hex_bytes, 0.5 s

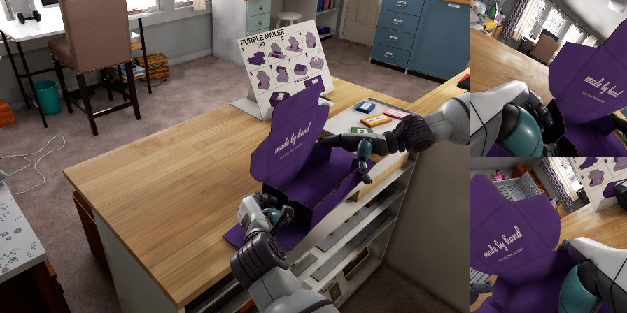R 273 605 821, -66 40 -63, -68 3 73, 119, tips 21 -39 135, 30 153 137, 6 155 137. L 109 614 666, 64 44 63, 71 -2 -70, 29, tips 22 -36 152, 30 -87 154, 6 -84 153. Base. Camera 652, 0 57 82, 100 0 0

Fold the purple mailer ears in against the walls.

80080080080080080000080080080080080080080080080089382693487D8047C3C597F683880E7FE80380A8017D980C800800800
